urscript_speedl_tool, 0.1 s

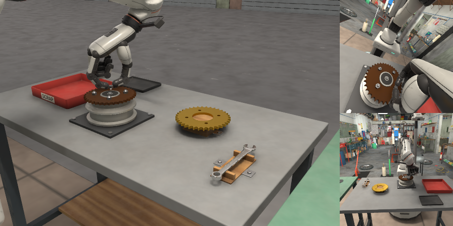R -187 327 966, -5 100 -3, -89 -6 -45, 1, tips 24 49 154, 26 81 157, 9 61 105, -14 57 93, -30 55 85. Base. Camera 409, -1 39 92, 100 1 0

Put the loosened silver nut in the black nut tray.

speedl(in_tool([0.000, -0.002, 0.009, 0.01, 0.02, -0.46]), a=5)
rq_move(254)
set_thumb([0.000, 0.000, 0.000])
set_index([0.000, 0.000, 0.000])
set_middle([0.000, 0.000, 0.000])
set_ring([0.000, 0.000, 0.000])
set_little([0.000, 0.000, 0.000])
set_base([0.000, 0.000, 0.00])
